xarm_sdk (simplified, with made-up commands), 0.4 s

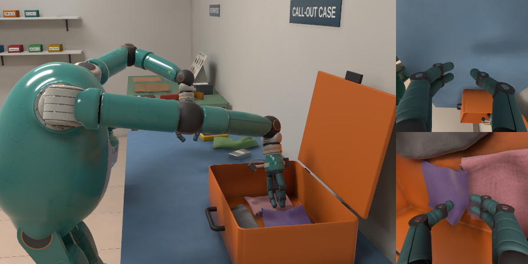R 644 -201 849, 5 -42 -90, 2 91 -42, 30, tips 0 -25 146, 12 23 147, -12 23 147. L 420 251 934, 1 -34 -94, 100 1 1, 30, tips 0 24 146, 12 -23 147, -12 -23 146. Base. Camera 231 -1382 1419, 13 95 -27, 99 -14 -1
right.set_servo_cartesian([643.8, -200.7, 848.7, -154.9, 3.1, -180.0])
right.set_gripper_position(204)
right.move_thumb(0.0, -24.6, 145.5)
right.move_index(11.5, 22.7, 146.5)
right.move_middle(-11.5, 22.7, 146.5)
left.set_servo_cartesian([420.2, 250.9, 933.9, 179.6, 20.1, 90.4])
left.set_gripper_position(203)
left.move_thumb(0.0, 24.4, 145.7)
left.move_index(11.5, -22.8, 146.9)
left.move_middle(-11.5, -23.0, 146.4)
base.move(0.0, 0.0, 0.0)

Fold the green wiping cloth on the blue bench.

right.set_servo_cartesian([643.3, -200.0, 871.2, -158.3, 3.4, -180.1])
right.set_gripper_position(205)
right.move_thumb(0.0, -24.5, 145.5)
right.move_index(11.5, 22.5, 146.6)
right.move_middle(-11.5, 22.5, 146.6)
left.set_servo_cartesian([420.2, 250.9, 934.0, 179.6, 20.1, 90.4])
left.set_gripper_position(205)
left.move_thumb(0.0, 24.3, 145.7)
left.move_index(11.5, -22.7, 147.0)
left.move_middle(-11.5, -23.2, 146.7)
